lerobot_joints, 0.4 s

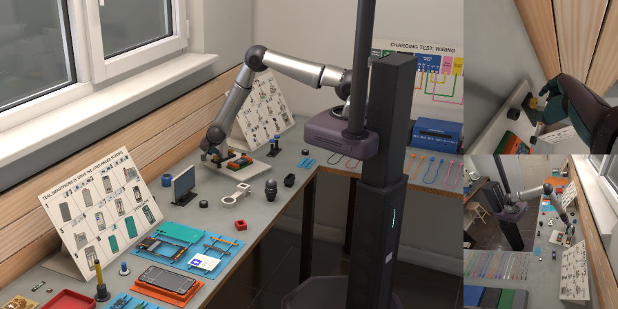R joints -23 78 3 74 82 -46 -90, 645 108 57, 7 -64 -77, 100 10 0, 21, tips 15 22 125, 15 72 125, 6 44 74, -10 40 66, -22 39 60. Torso joints 809. Base. Camera -903 1639 1053, 62 -66 -42, -73 -68 -1
{"j1.pos": -23.3, "j2.pos": 78.3, "j3.pos": 3.1, "j4.pos": 74.0, "j5.pos": 82.0, "j6.pos": -45.6, "j7.pos": -90.2, "grip.pos": 22, "thumb_x.pos": 15.0, "thumb_y.pos": 21.9, "thumb_z.pos": 124.6, "index_x.pos": 14.8, "index_y.pos": 72.0, "index_z.pos": 125.4, "middle_x.pos": 6.4, "middle_y.pos": 43.7, "middle_z.pos": 73.9, "ring_x.pos": -9.5, "ring_y.pos": 40.3, "ring_z.pos": 66.2, "little_x.pos": -21.7, "little_y.pos": 39.2, "little_z.pos": 59.6, "t1.pos": 809.2, "forward.pos": 0.0, "left.pos": 0.0, "turn_left.pos": 0.0}

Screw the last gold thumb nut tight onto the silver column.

{"j1.pos": -22.4, "j2.pos": 75.5, "j3.pos": -1.4, "j4.pos": 83.2, "j5.pos": 56.1, "j6.pos": -36.8, "j7.pos": -75.0, "grip.pos": 21, "thumb_x.pos": 15.1, "thumb_y.pos": 22.0, "thumb_z.pos": 124.6, "index_x.pos": 14.7, "index_y.pos": 72.4, "index_z.pos": 125.3, "middle_x.pos": 5.7, "middle_y.pos": 43.9, "middle_z.pos": 74.0, "ring_x.pos": -9.5, "ring_y.pos": 40.3, "ring_z.pos": 66.2, "little_x.pos": -20.8, "little_y.pos": 39.5, "little_z.pos": 59.8, "t1.pos": 809.2, "forward.pos": 0.0, "left.pos": -0.1, "turn_left.pos": 0.0}
